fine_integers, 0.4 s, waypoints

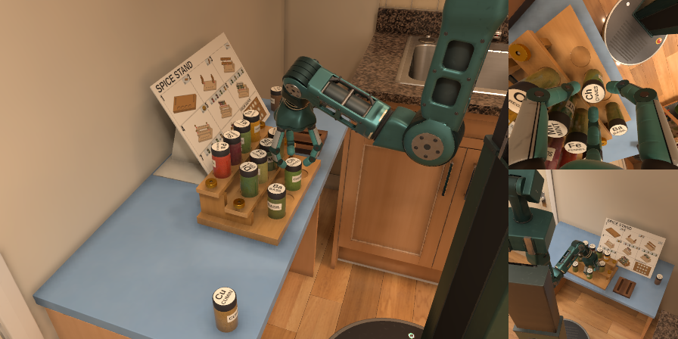R 320 -203 106, 0 1 -100, -13 99 1, 48, tips 0 -32 153, 28 16 153, -28 16 153. Base. Camera 382 666 680, 3 -82 -57, -100 -2 -3
32037,-20329,10632,-2102,31332,117,4752,0,-3206,15268,2763,1595,15289,-2790,1611,15291,0,0,0

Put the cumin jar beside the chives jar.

37366,-5967,12482,-5165,31025,110,4975,0,-3310,15263,2886,1635,15286,-2912,1650,15287,3,0,-4
